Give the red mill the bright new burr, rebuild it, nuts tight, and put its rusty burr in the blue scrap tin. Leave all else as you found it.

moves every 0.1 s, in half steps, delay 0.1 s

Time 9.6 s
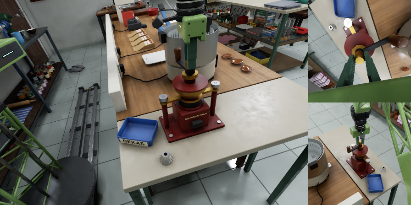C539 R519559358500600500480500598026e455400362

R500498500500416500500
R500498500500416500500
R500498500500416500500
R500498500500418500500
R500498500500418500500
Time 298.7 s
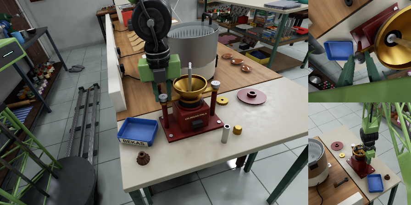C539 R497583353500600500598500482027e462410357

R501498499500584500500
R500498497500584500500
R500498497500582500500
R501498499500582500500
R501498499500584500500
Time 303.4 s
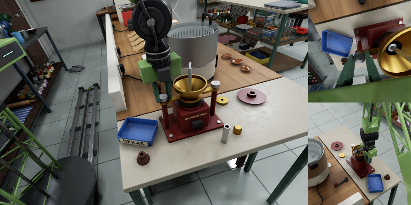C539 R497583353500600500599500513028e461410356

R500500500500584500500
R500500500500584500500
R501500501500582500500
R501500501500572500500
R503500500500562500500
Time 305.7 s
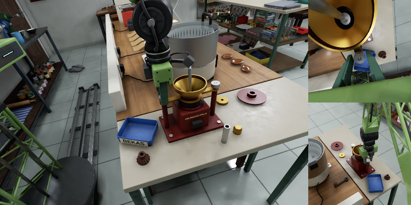C539 R497583353499600500515500401036e461410356

hold
hold
hold
R500502500500502500500
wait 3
R501472499500500497500
R501446499
R501438499
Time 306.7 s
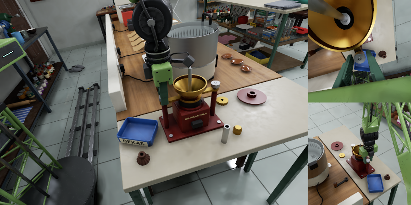C539 R498580353500600500514500401036e458406357

R507450498
R529460489500490503500
R550464479500480500496
R577474468500462500500
R589482463500446500500
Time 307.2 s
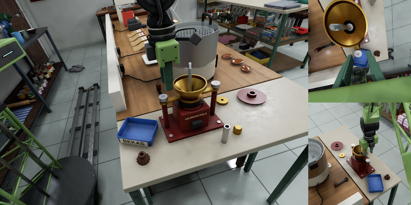C539 R505568350500600500524500403032e455401355

R596490459500438500500
R596502459500438500500
R594522462500438500500
R588540465499436499500
R575560469500436497500
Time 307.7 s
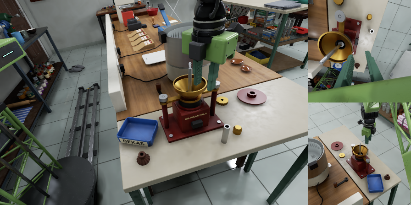C539 R530569339499600500573501432032e463415349

R562578476501438499500
R542594482500440500500
R527596489499446499500
R513582495500466497500
R504560498500484497500
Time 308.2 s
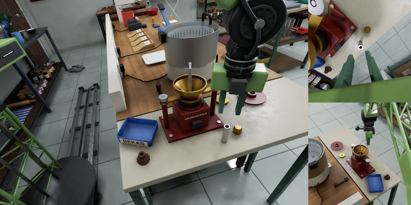C539 R543590334499600500598501478032e474436345

R500532500
hold
R499500501500500500500
hold
R500502500
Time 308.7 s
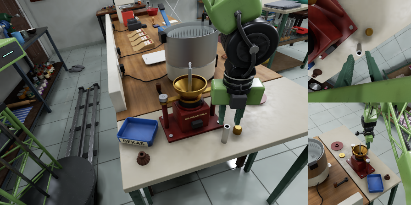C539 R543596334500600500598500482032e476439345

R500514500
R497528500
R497538500
R500536500
R501534499
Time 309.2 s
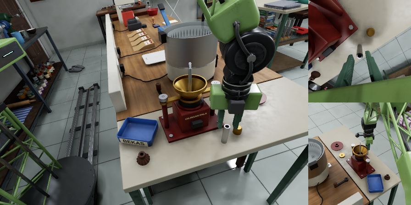C539 R542602334500600500598500482032e478445344

R500530500
R500518500
hold
hold
R500500500500500500479
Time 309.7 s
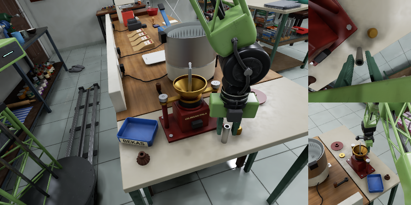C539 R543607334500600500598500482032e479448344

R500500500
hold
hold
hold
hold
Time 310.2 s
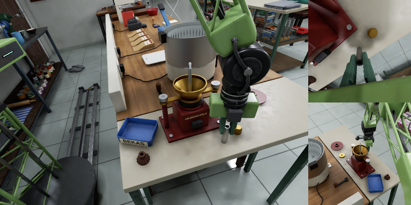C539 R543607333500600500598500482016e479448344

R500500500500500500494
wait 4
R500474500500498500500
R499446501500492500500
R497418503500474500500
R496406504500454500500
R495398506500440500500
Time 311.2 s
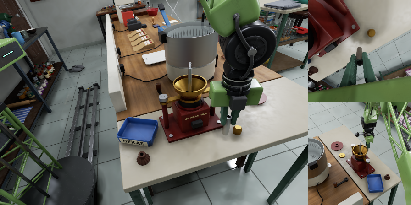C539 R542592334500600500600500501016e474436345

R490396507501432501500
R489400512500430503500
R486404515499430501500
R481404520500430500500
R475406523500430500500
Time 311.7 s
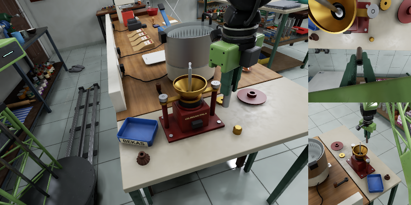C539 R539565338500600500579500561016e464415349

R470410529500430500500
R464414538501432501500
R455424548500432503500
R449438554499432501500
R442458558500442500500
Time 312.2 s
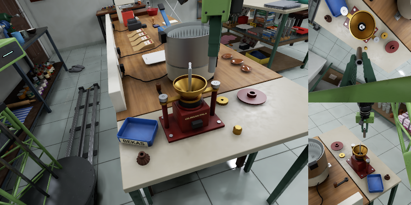C539 R528544349500600500527500596016e451396357

R444476557500458500500
R460500542501476501500
R478514523501490501500
R492514509
R497504503
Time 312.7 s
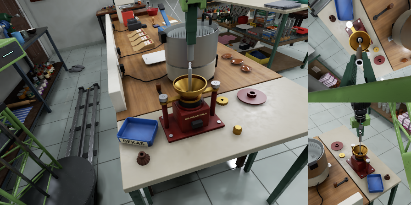C539 R519543358500600500506500600016e446390363

hold
hold
hold
hold
R500502500
R500508500
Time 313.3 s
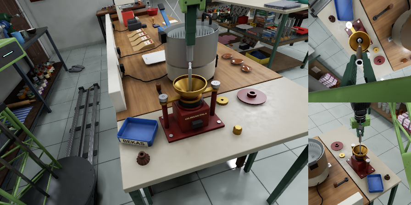C539 R519544358500600500507500600016e447391363

R500510500
R500512500
R500510500
R500510500
R500510500
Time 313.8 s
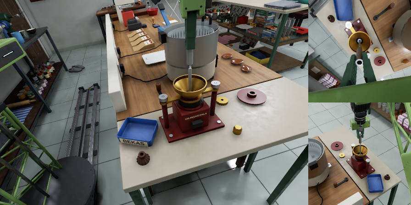C539 R519547358500600500507500600016e448392363

R500512500
R500512500
R500510500
R500510500
R500510500
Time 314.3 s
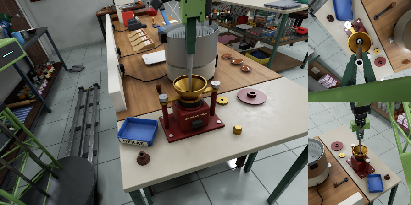C539 R519550358500600500507500600016e450394362

R500508500
R500504500
hold
hold
hold
R500524500
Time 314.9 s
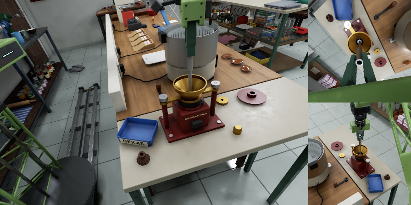C539 R519551358500600500507500600016e450395362

R500548500
R500568500
R500572500
R500572500
R501566499
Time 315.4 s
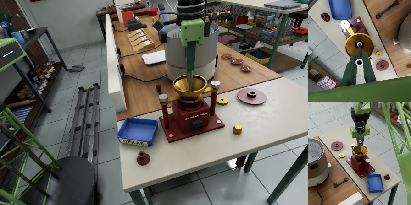C539 R519566358500600500507500600016e459406362

R500546500
R500528500
R500512500
hold
hold
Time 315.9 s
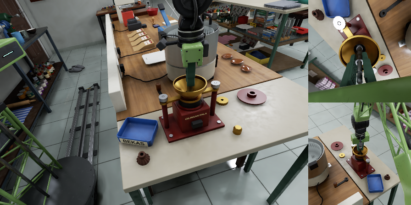C539 R519575358500600500507500600016e462411362

R500500500500500500515
hold
hold
hold
hold
